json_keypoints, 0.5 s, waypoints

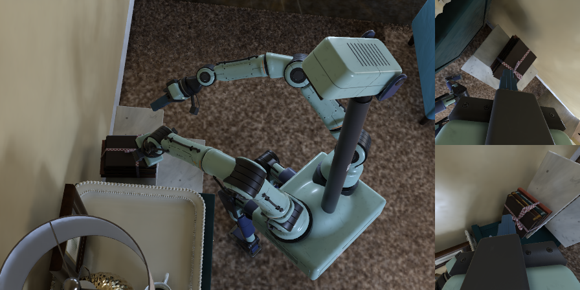R 488 218 752, 34 73 -59, 3 -64 -77, 0. L 370 382 761, 33 15 -93, 93 -20 30, 0. Camera -173 738 2258, 25 -35 -90, -67 -73 10
{"right": {"points": [447.6, 130.5, 823.6, 487.8, 224.6, 760.1, 488.4, 211.8, 744.7]}, "left": {"points": [329.7, 364.5, 872.5, 379.1, 380.4, 763.8, 360.4, 384.4, 757.8]}}

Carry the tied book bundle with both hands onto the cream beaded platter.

{"right": {"points": [477.6, 189.3, 688.2, 527.9, 295.2, 660.8, 530.0, 287.5, 642.4]}, "left": {"points": [352.9, 372.2, 767.9, 405.0, 408.8, 665.7, 387.6, 403.8, 657.1]}}
